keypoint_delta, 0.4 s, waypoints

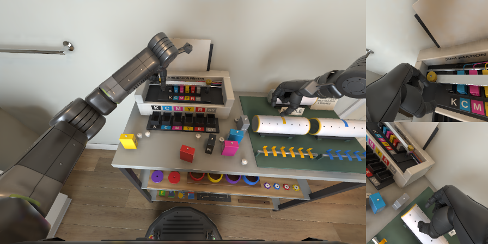R 335 371 358, 0 100 0, -25 0 97, 20, tips 15 22 124, 15 71 126, 6 43 74, -10 40 66, -22 39 59. L -101 400 531, 0 100 0, 53 0 -85, 23, tips 15 -19 124, 16 -70 125, 7 -44 75, -10 -40 66, -22 -39 59. Base. Head 0 50. Camera 563, 0 78 62, 100 0 0

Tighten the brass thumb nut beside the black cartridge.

R502501501498500504500500495t500500500i500500499m500500500r500499500l501500499 L499500538502499496497499504i499496501m500500500r500500499l500500499 B500500500
